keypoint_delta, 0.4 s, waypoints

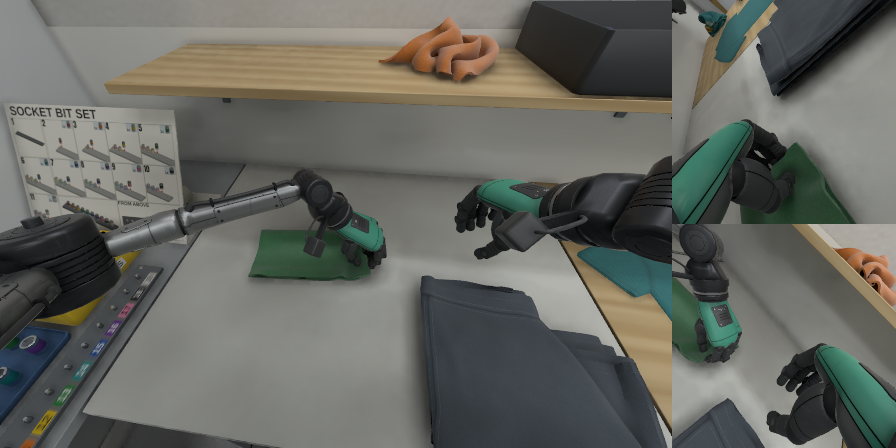R 203 311 276, -3 99 16, -21 -17 96, 32, tips 15 23 125, 21 70 125, 4 71 125, -13 71 122, -27 72 110. L 44 481 358, -6 99 10, -99 -7 9, 6, tips 16 -41 120, 21 -61 124, 5 -63 124, -12 -61 122, -28 -62 109. Base. Head 8 38. Camera 1296, -1 71 70, 100 2 0

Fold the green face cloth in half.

R500500501499500503500501495t500500499i500499500m500500499r500500500l500500500 L494504501504501498492500499t503478490i499516495m500509497r500502500l500503500 B500500500
